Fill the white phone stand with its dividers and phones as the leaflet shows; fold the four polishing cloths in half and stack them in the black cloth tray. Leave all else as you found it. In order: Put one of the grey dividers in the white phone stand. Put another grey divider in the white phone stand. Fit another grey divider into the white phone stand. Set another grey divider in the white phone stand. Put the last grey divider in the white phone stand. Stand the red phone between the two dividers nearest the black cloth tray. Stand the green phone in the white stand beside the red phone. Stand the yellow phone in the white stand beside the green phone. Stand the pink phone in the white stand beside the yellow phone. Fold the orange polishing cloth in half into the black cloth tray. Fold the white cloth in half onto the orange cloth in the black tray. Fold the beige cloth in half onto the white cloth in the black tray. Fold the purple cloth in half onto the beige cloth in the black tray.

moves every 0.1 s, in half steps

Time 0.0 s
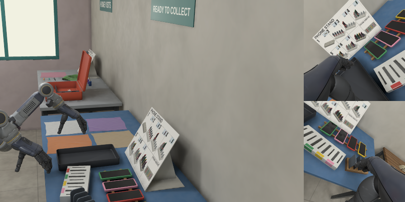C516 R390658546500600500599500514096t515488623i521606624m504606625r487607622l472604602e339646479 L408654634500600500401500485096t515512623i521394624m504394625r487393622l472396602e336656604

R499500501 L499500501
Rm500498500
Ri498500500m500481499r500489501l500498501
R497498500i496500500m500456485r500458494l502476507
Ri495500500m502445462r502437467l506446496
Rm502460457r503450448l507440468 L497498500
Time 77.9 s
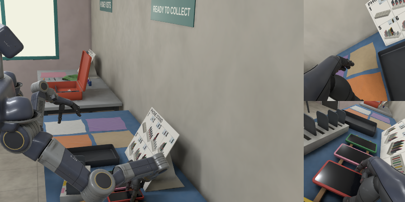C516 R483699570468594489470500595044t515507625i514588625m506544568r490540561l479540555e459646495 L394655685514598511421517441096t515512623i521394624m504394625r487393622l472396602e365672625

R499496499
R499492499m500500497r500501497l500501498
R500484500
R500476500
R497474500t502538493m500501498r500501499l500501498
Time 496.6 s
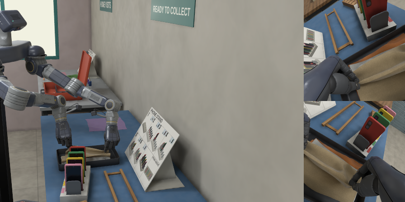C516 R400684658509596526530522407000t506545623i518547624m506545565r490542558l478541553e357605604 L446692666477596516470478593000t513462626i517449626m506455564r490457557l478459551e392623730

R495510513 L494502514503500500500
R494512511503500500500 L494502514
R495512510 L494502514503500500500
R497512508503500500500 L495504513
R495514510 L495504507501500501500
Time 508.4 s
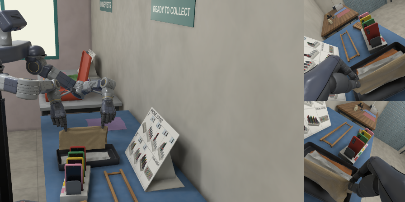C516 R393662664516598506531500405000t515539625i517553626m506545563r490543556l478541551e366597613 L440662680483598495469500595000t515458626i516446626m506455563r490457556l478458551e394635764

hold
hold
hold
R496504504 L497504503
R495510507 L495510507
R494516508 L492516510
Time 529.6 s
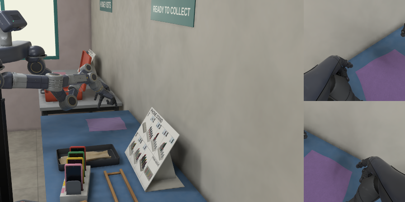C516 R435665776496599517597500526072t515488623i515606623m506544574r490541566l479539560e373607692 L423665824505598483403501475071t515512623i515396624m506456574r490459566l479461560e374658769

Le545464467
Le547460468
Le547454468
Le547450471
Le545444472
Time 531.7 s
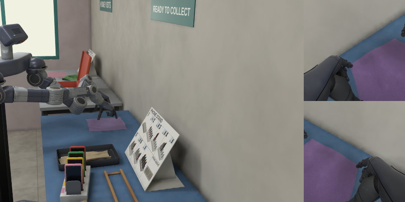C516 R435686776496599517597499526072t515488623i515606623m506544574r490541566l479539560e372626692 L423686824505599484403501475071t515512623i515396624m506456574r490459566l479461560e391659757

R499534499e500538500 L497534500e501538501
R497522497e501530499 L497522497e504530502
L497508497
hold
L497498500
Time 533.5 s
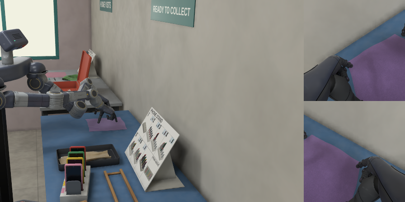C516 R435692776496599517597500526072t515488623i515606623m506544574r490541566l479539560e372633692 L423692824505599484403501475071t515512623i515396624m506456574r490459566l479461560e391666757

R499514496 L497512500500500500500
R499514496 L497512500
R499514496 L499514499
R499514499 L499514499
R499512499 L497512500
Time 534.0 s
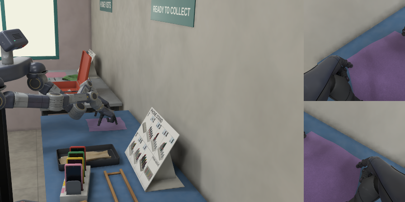C516 R436696776496599517597500526072t515488623i515606623m506544574r490541566l479539560e372635693 L423696824505598483403500475071t515512623i515396624m506456574r490459566l479461560e389668757

R497512497 L497512500499500501500
R499514496 L499514499
R500516497 L499514499
R499514499 L499512499
R497512500 L499512499
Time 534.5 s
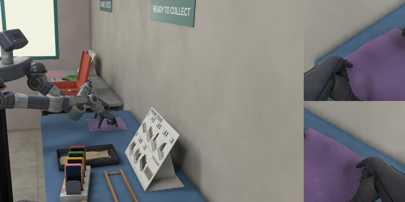C516 R436700776496599517597500526072t515488623i515606623m506544574r490541566l479539560e371637694 L423700824504598483403500475071t515512623i515396624m506456574r490459566l479461560e388669757

R497512500 L497512497
R496510498 L497510500
R497506497 L497506500
hold
Li500498499
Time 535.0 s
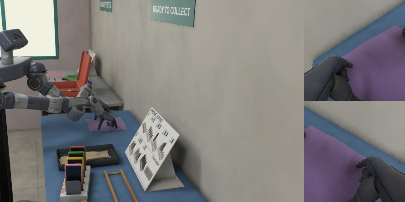C516 R436702775496599517597500526072t516487623i515606623m506544574r490541566l479539560e370638694 L423702824504598483403500475071t515512623i515396624m506456574r490459566l479461560e387670757

Li500498499
R497500500 Li500497499
R497500500500500500500
Rt499501500 Li500496499
R499500499 Lt501500500
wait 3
Rt499501500
hold
R499500499 L499502499
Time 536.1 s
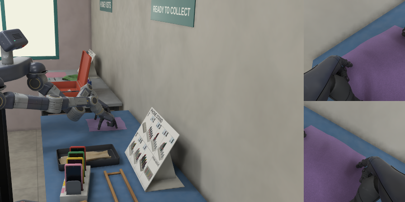C516 R436702776496599517597500526072t515487622i515606623m506544574r490541566l479539560e370638694 L423702824504598483403500475072t515512623i515394624m506456574r490459566l479461560e387670757

R499502499t499506502i500495502 Lt501498501i500502501
Rt499506501i500497501
R499502499t499507501i500498501 L499504499t501497501i500503501
Rt499507501 Lt500495502i500505502
Lt500486504i500514504m500500498r500500497l500499498
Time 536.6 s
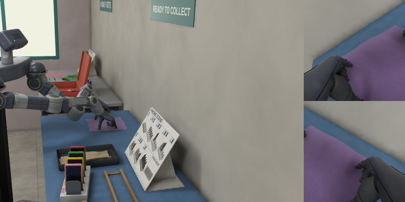C516 R436702776496599517597500526066t515492623i515603625m506544574r490541566l479539560e370638695 L423702824504598483403500475071t515512623i515395624m506456574r490459566l479461560e387670757

Lt500477505i500523505m500500497l501500497
Lt500479504m500500497r500500497l501500497
Lt500490502i500510502m500500497r500500497l501500497
L496508498501500501500t500498500i500501500m500500497r500500497
Rt500502500 Lt500503500i500497500m500500497r500500497l500500498
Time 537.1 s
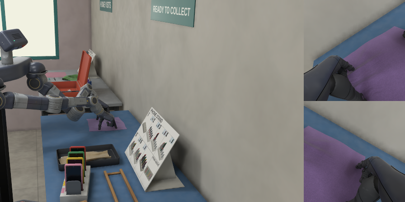C516 R436702775495598517597500526066t515493623i515603625m506544574r490541566l479539560e370638695 L423701824505599484403500475053t516499626i515408627m506456569r490460561l479461555e387670756

Lt500504499i500495499m500500497r500500497l500500498
Ri499499500 Lt500505499i500495499r500499498l500499499
Li500495499m500499500r500499500l500499500
L499508499t500506499i500495499m500500502r500499502l500500502
Lm500500503
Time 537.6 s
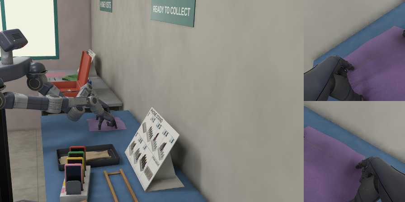C516 R436702775496598517597500526065t515493623i515603624m506544574r490541566l479539560e370639695 L423701824504599484403500475055t515501626i515406627m506456568r491459561l479460555e387670756

Li500495499m500501503r499500503l500500502
Lt500506499i500494499m500500503l500500502
Lr500501502
Lm500500502l501500502
Ri500498501 Lr500500501
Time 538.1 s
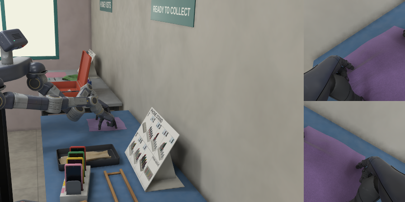C516 R436702775495599517597500526065t515493623i515603624m506544574r490541566l479539560e370639695 L423702824504599484403500475058t516503625i515404626m506456572r490460564l479460558e387670756

Lt500503499r500500501
Li500497499
hold
Lt500502499m500500501
Li500498500l500501500
Ri500499500 Lt500501500
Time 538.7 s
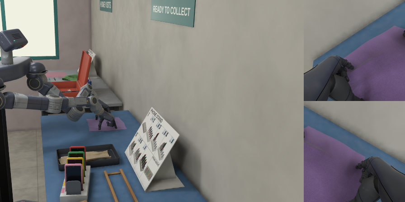C516 R436702775496599517597500526065t515493623i515603625m506544574r490541566l479539560e370638695 L423702824504599484403500475059t516504625i515403626m506457573r490460564l479460558e387670756

Lr500500501
Li500498499
hold
Ri500502499
Ri500503499
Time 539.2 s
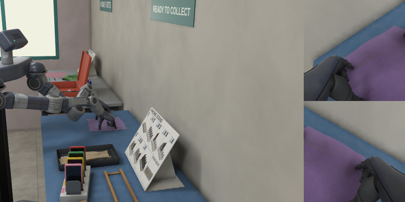C516 R436702775496599517597500526064t515493623i515600625m506544574r490541566l479539560e370638695 L423702824504599484403500475059t516504625i515403626m506457573r490460565l479461558e387670756

hold
Ri499504499
hold
Ri499504499
hold
hold
hold
Ri500501500
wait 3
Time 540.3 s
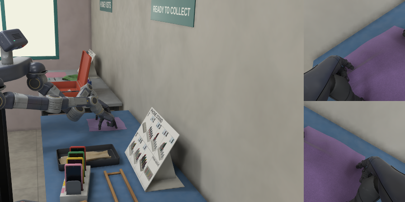C516 R436702775495599517597500526065t515493623i515604624m506544574r490541566l479539560e370638695 L423702824504599484403500475059t516504625i515403626m506457573r490460565l479461558e387670756

hold
Ri501499500
hold
hold
Ri500499501
hold
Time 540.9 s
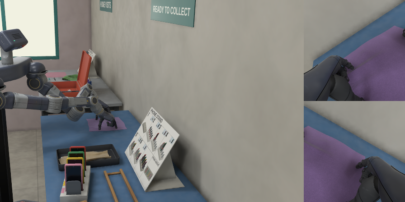C516 R436702775495599517597500526065t515493623i515604624m506544574r490541566l479539560e370638695 L423702824504599484403500475059t516504625i515403626m506457573r490460565l479461558e387670756

hold
hold
Rt500504502i500497501
Ll500500501
Rt500505502i500495501 Lm500500501
Rt500506502i500497501 Li500498499r500500501
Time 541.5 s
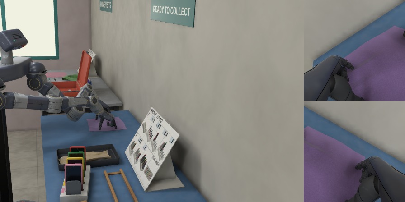C516 R436702775496598517597500526063t516494625i515600625m506544574r490541566l479539560e370638695 L423702824504599484403500475059t515504625i515403626m506457573r490460565l479461559e387670756

Rt500510502i500494502m500500498r500500499l500500499 Lt500502499
Rt500515501i500489502m500500497r500500497l501500497 Li500497500
Rt500520501i500484503m500500497 Lt499502499
Rt500526500i500478502m500500497r500500497l501500497 Lt499500500i500501500
Rt501525499i501479501m500500497r500500497l500500497 Lt500495501i500506500m500500499r500500499
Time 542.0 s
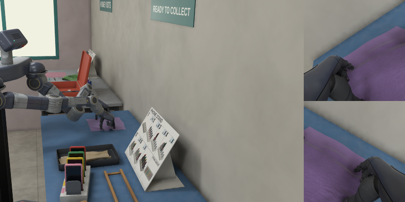C516 R436702776496598517597500526045t516506626i515588628m506544571r490541563l479539557e370638695 L423702824505599484403500475059t515504624i515403626m506457574r490460566l479461559e387670756

R499508499t501519499i501485500m500500497 Lt500487502i500514501m500500497r500500497l501499498
Rt500511499i501492499m500500497r500500497l500500498 Lt500480502i500520501
Rt499505498i500493497m500500497l500501498 L497504500t500483501i501517501m500500497r500500497l501500497
Rt499500498i500497497m500500497r500501497l501501498 Lt500488501i501511501m500500497r500500497l500500498
Rt499499499m500500497r500500498l500500498 L497508500t500493500i501505500m500500497r500500497l500500498
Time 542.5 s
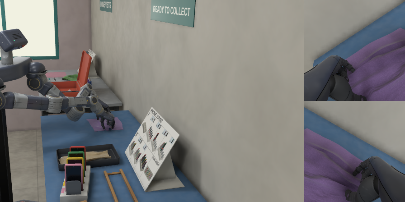C516 R436702776496598517597499526024t517521624i516577626m506544566r490541558l479540553e370638694 L423701824504599484403500475044t516495626i516414627m506457570r490460562l479461556e387670756

Rt499496500i500503499m500500499r499500500l501500500 Lt499496500i500503500m500500497r500500497l500500498
Rt498488501i499509500m500500505r500499503l501499502 Lm500500497r500500497l500499498
Rt498480501i499515500m500501507r500500506l500499505 Lt499497500i500502500m500500497l500499498
Rt498478501i499515500m500501507r500500505 Lt499500499i499499499m500500497r500499498l500499498
Rt499478500m500500505r500500503 Lt499501499i499497499m500499499
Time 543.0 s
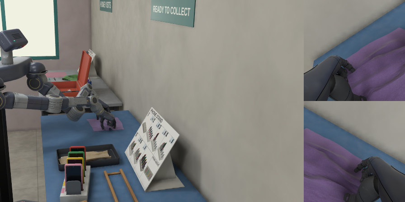C516 R436702775496598517597500526042t516511625i515592626m507544571r490540563l479539556e370638694 L423701824504599484403500475045t516495625i516414626m506456565r490460558l479459553e387670756

Rt499481498r500500502l500500502 Lm500499501r499499500l500500501
Rt498485497r500500502 Lt500499500i500499500m500500503r499499502
Ri500498500r500500502l500500502 Lm500500503r500500503
Rt499502500i500497500 L497506500m500501503l500500502
R497502500t500517502i501485501m500500498r500500499l500501499 Lt499501500i499497500m500500504r500500502l501502503
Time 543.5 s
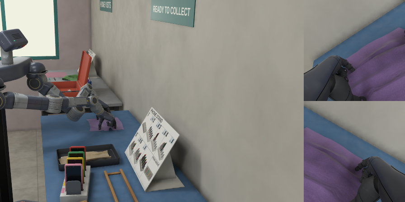C516 R436702775496599517597500525061t515493623i515595625m507544574r490540565l478539559e370638694 L423701824504599484403500475046t516495625i515414626m506456568r490459560l478459554e387670756

Rt501529502i502475501m500500497r500500497l501501497 Lt499503500i499495500m500500506r500500502l501501503
Rt501529500i502474499m500500497 Li499494499r500500502l500500502
Rt501520499i501485498m500500497r500500497l501501498 Lt499504499i500494499r500500502l500500502
Rl500500498 Lt499502500i500499500r500501504l500500502
Rt500503499i499507500m500499500r499500500l501500500 Lt500495500i501507501m500500499r500501502
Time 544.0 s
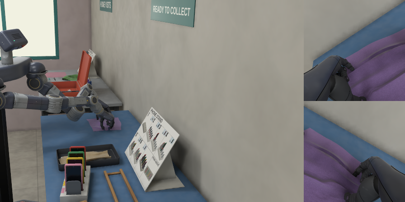C516 R435702775495598517597500526025t516516625i517568624m507544569r491540562l479540556e370638694 L423702824504599483403500475048t516496625i515409625m506456574r490459564l478461558e387670756

Rt499493500i498516502m500500503r500500502l500499502 Lt500490500i501513500m500500497r500500498l501500498
Rt499487500i499520501m500500505r500501504l500499504 Lt500488500i501513500r500500497
Rt498486500i499515500 Lm500500497r500500497
Rt499488499i500514499r500500502 Lm500500497r500500497l501500498
Rt499490499 Lt499494500i500504500m500500497l500500498
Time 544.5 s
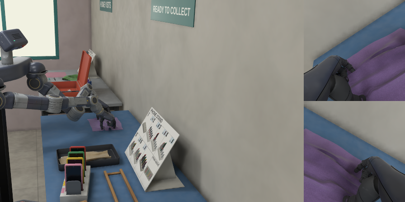C516 R436702775496598517597500526044t516507625i515590625m507544574r490541565l479539559e370638694 L423701824504599483403500475041t516492625i516417626m506456570r490460562l479461556e387670756

Rt498490499i500501500 Lt499495500i499502500m500500497r500500497l500500498
Rt499499500i500497501
Rt499508500i500492501m500500499r500500499 Lt499498500i499500500m500500501r500500501l500500501
Rt500518500i501485500m500500497r500500497l500501498 Lt499501500i500497500m500500505r500500504
Rt501526498i502476498l501500497 Lt499502500i500496500m500500506r500501504l500499504
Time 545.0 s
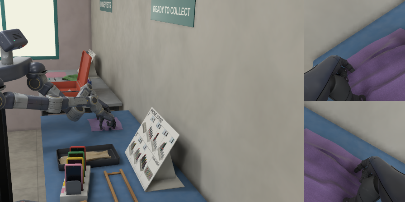C516 R436702775496598517597500526043t515507624i515586626m507544573r490540565l479539559e370638694 L423701824504599483403500475041t516492625i515416626m506456569r491460561l479461555e387670756

Rt501525498i501478498m500500497r500500497l501500497 Lt499503500i500495500m500500505r500500502
Rt501519497m500500497r500500497l501501498 Lt499503499r500500502
Rt500510498i500496499l500500498 Lt499501499i500498499l500500501
Rt499498500i499505500m500499500r499500500l501500500 Li500497499r500500502l500501501
Rt499484502i499515501m500500502r499500503l500500502 L497504500
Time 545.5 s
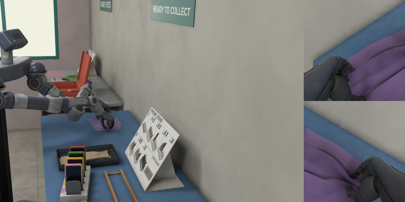C516 R436702775496599517597500526009t516530622i516565624m507543569r490540561l479539555e370638694 L423702824504599483403500475042t516493624i515416625m506456574r491460565l478460559e387670756

Rt499478502i499520502m500500505r500500504l500500504 Li499497500
Rt499479501i499519501r500501503
Rt499482500i499514500r500500502
Rt499486500l500500501 Lt498500501i499497501
Rt499488500i500501500r500500501
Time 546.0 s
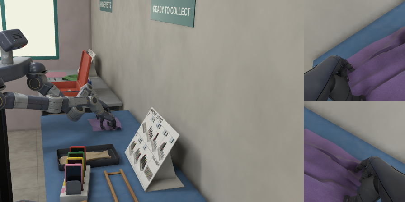C516 R436702775496599517597500526043t516508624i515590625m507543574r490540565l479539559e370638694 L423702824504599483403500475042t516492624i515416625m506456574r491460565l478461559e387670756

Ri500497500 Li499496500
Rt499501500i500494500 Lt499500500i500499500
Rt500510500i501491500m500500499l500500499 Lt500490499i501510499m500500499r500499499
Rt501523498i502482499m500500497r500500497l500500497 Lt501479498i502521498m500500497r500500497l501500497
Rt502532496i502474497l501500497 Lt501471495i502529495
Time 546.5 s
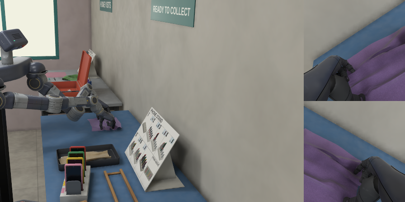C516 R435702775495599517597500526037t515509624i516579625m507543573r490541565l478539558e370638694 L423701824504599483403500475032t516487624i516423625m506456573r491460564l479461558e387670756

Rm500500497r500500497 L500504500m500500497r500500497
R500502500t500514498i500491498m500500498r500500498l501501498 Lt500486497i501508498m500500498l500500499
Rt499497501i499504501m499500500r499500500l500501500 Lt499503501i499494502m500501500r499500500l500500501
Rt499484503i499514502m500500502r500500502l500500502 Lt499516504i499483504m500500502r500500502l500500502
Rt499479503i499519503m500499503r500499503l500499504 Lt499522503i498478503m500501503r500499504l500501502
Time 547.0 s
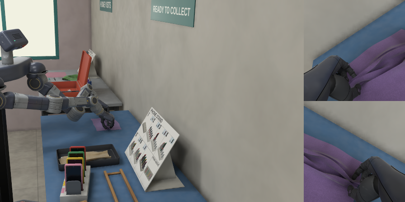C516 R436702776496599517597500526009t516530622i516565623m506543571r490540563l479540557e370638694 L423702824504599483403500475007t516469622i516436623m507457571r490460562l479461557e387670756

R499500499t499480502i499518502m500500502r500500502 Lt499521502i499480502m500500502r500499503l500500502
Rt499484501i499514501m500500502r500500502 Lt499518501i499484501m500500502r500500502l500500502
Rt499488500i499510500 Lt499514500i499488500
Rt499490500 Li499490500
Lt499507500
